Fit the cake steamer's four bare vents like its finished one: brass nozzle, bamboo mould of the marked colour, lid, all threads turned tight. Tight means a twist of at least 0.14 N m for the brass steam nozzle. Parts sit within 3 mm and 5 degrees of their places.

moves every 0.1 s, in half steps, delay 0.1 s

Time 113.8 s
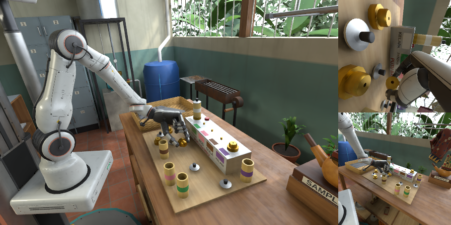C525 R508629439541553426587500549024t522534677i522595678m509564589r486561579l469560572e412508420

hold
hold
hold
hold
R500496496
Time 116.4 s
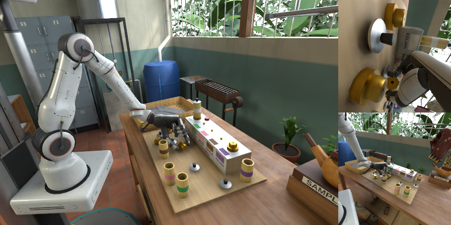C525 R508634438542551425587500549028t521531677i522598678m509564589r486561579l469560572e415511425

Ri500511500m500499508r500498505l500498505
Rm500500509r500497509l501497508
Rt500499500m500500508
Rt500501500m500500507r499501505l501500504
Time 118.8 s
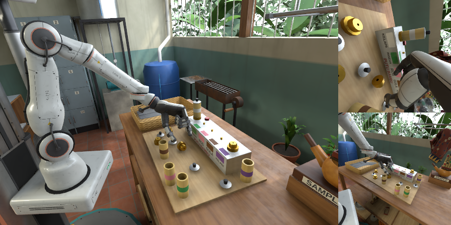C525 R508620437529579445587503549045t521521677i522612678m509562605r486557594l469555584e400501403

R502494492536500519500
R502496492529500516500
R502496492524500514500
R501498493521500513500
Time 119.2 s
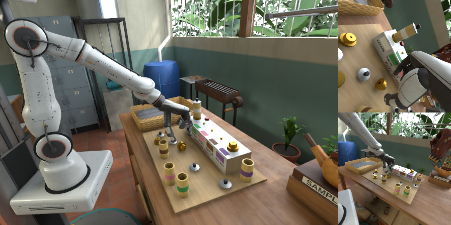C525 R508620437517593467586503551045t521521677i522612678m509562605r486557594l469555584e395500397

R501498493520500512500
R502498495518500511500
R502498495517500509500
R502500495517500509500
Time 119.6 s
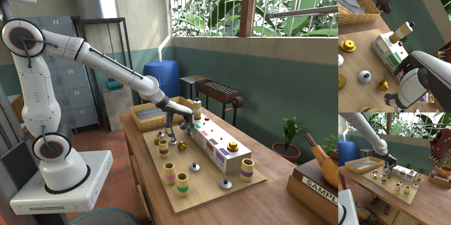C525 R508620437509598480586503552045t521521677i522612678m509562605r486557594l469555584e395500396

R499500494518500511500
R499500494519500512500
R501500493521500513500
R502500492527500515500
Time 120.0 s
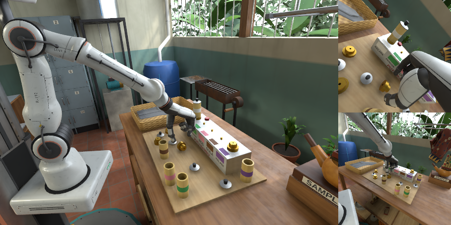C525 R508620436499600495585503552045t521521677i522612678m509562605r486557594l469555584e397501395

R504502491534498520500
R503502489540498521500
R505504488547500526500
R506506485555500533500
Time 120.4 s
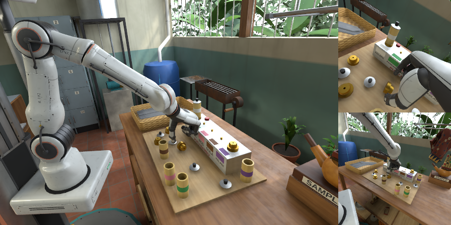C525 R507621436486597519585502553045t521521677i522612678m509562605r486557594l469555584e404501394

R506508485552498531500
R503506489541498523500
R499504494524500514500
hold
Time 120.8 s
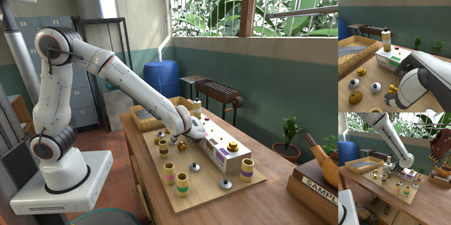C525 R508621435468581549584500554045t521521677i522612678m509562605r486557594l469555584e421507390

hold
R497498499501500502500
hold
Rt500502500i499499500
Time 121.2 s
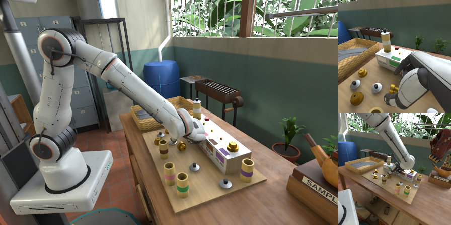C525 R508621435467580551584500554045t521521677i522612678m509562605r486557594l469555584e423508389

R497504499t500506500i499495500
R497512499
R495526498t500501500i500498500
R491538496t500506499i501494499m500500499r500500498l501500499
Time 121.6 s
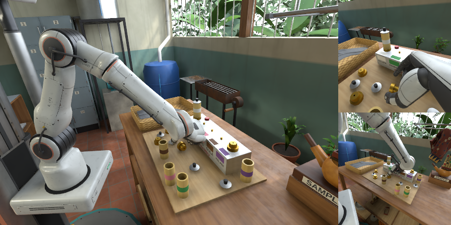C525 R508623435467580551584500554038t521526677i521608678m509562605r486557594l469555584e424508389

R493540495499500498500t500502500i500498500m500500501r500501500l501500500
R496536498t500504500i500494499m499500500r500500499
R497528499t500499500i500501500m500500501r500500501l500500501
R497518499t500499500
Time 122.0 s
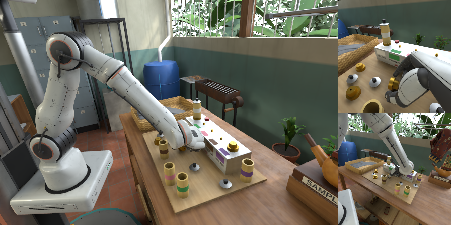C525 R507632435467580550584500554033t521529676i521604678m509562605r486557593l470555584e429510388

R497510499
hold
hold
hold
hold
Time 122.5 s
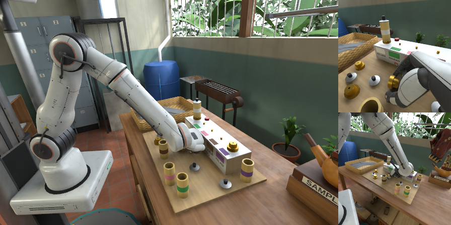C525 R507634435467580550584500554035t521528676i522605678m509562605r486557594l470555585e431511388

hold
hold
R498498501
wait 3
Rt500504500i500496500
hold
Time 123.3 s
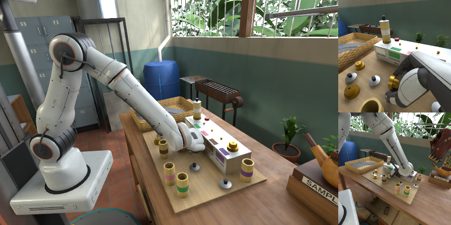C525 R507634435467580550584500554035t521528676i522605678m509562605r486557594l470555585e430511388

Rt500504500i500496500
Rt500504500i499500500
Ri500501500
Rt500503500i500501500
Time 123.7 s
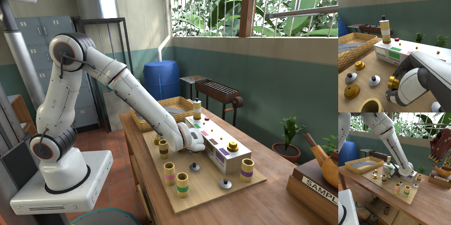C525 R507634435467580550584500554028t522533676i521603678m509562605r486557594l470555585e430511388

Rt500503500
Rt500503500
Rt500503500
Rt500503500
Rt500503500
hold
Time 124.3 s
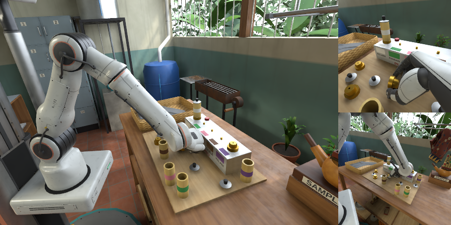C525 R507634435467580550584500554023t522538676i522603678m509562605r486557594l470555585e430511388

Rt500499500i500499500
Rt500504499i501493499m500500498r500500498l501501498
Rt500510498i501487498m500499495r500500496l501501496
Rt500513497i501485497r500500496
Rt501513497i501487498m500500495r500500496l501501496
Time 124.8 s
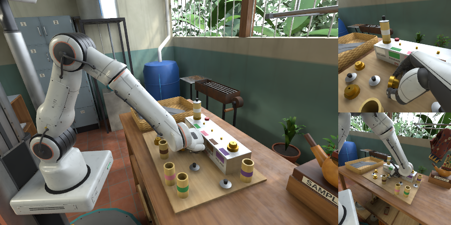C525 R507634435467580550584500554020t522539676i522600678m509562602r486557591l470556582e430511388

Rt501514497i501486498m500500495r500500496l501501496
Rr500500496
Rm500500496r500501496l500501497
Ri502487497m500500496r499501496l500501497
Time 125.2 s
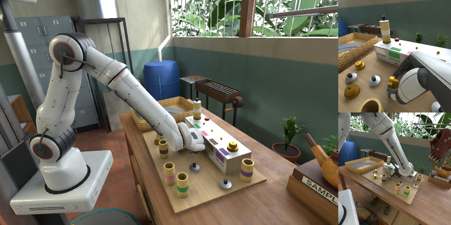C525 R507634435467580550584500554020t521540676i521600678m509562596r486557586l470557577e430511388

R498490501501498497500
R498478505500498496500m500500496r499501496l500501497
R496466521495488480500
R490462540493476458500m500501497r500502497l500501498
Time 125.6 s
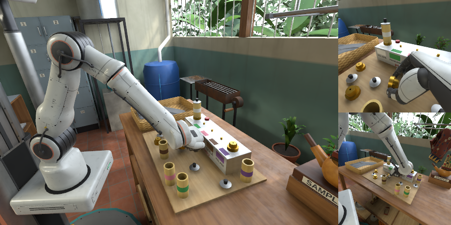C525 R507631436469581549583498556020t521540676i522600678m509562592r486558582l469559574e429511389

R488464555487466445500
R487476558483460441500m500502498r500502499
R487486558479456438500
R486492556476456442500
